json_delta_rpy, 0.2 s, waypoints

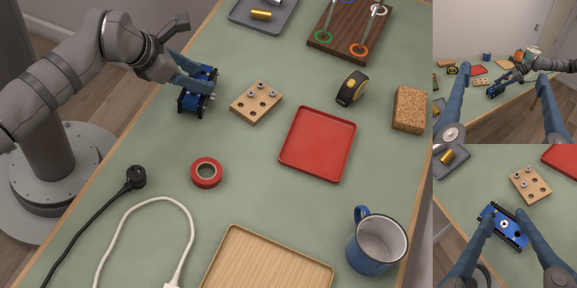R 499 -248 66, 63 29 -72, 42 -91 0, 42. L 400 31 322, 35 -93 -7, -93 -36 5, 124. Camera 468 -910 787, 7 56 -82, 100 -5 5

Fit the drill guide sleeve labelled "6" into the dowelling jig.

{"right": {"position": {"x": -3.1, "y": -1.3, "z": 22.1}, "rotation": {"roll": -0.1, "pitch": -0.1, "yaw": -0.1}, "grip": 0.46}, "left": {"position": {"x": 0.0, "y": 0.1, "z": 0.0}}}
